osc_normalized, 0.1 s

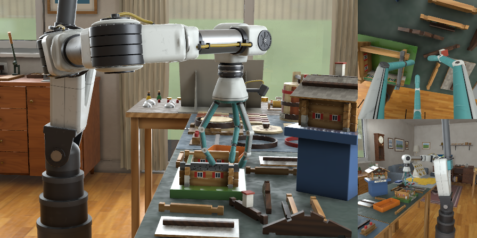R 481 -261 105, 1 0 -100, -34 -94 0, 51, tips 0 -16 199, 35 20 199, -35 20 200. Base. Camera 432 -1606 425, -5 99 -16, 100 6 1

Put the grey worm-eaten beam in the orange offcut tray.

[-0.062, 0.072, 0.007, 0.003, 0.004, 0.093, 0.42, 0.000, 0.000, 0.000, 0.000, 0.000, 0.000, 0.000, 0.000, 0.000, 0.000, 0.000, 0.000]
